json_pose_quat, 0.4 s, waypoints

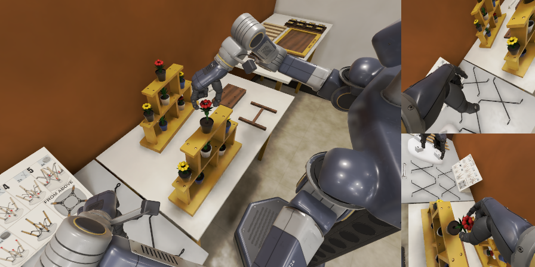R 465 109 428, 0 1 -100, 71 71 1, 30, tips 14 14 124, 15 75 125, 7 44 66, -10 42 59, -21 40 54. L 463 500 352, 0 0 -100, -87 50 0, 51, tips 15 -1 124, 15 -92 125, 6 -43 74, -10 -40 66, -21 -39 59. Base. Camera 202 530 846, 37 -55 -74, -84 -54 -2
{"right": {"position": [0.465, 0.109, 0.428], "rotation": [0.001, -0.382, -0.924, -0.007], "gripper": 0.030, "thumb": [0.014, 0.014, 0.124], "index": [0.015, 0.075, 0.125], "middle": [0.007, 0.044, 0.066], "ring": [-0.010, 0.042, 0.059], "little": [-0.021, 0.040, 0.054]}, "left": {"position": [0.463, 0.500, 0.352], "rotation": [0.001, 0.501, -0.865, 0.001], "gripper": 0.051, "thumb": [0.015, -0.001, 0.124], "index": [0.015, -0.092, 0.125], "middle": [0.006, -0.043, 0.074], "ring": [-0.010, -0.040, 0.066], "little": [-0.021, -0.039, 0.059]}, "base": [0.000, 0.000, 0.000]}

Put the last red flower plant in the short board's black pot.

{"right": {"position": [0.466, 0.110, 0.401], "rotation": [0.005, -0.382, -0.924, -0.019], "gripper": 0.015, "thumb": [0.015, 0.021, 0.124], "index": [0.015, 0.068, 0.124], "ring": [-0.011, 0.042, 0.058]}, "left": {"rotation": [0.001, 0.501, -0.865, 0.000], "ring": [-0.010, -0.041, 0.066]}}
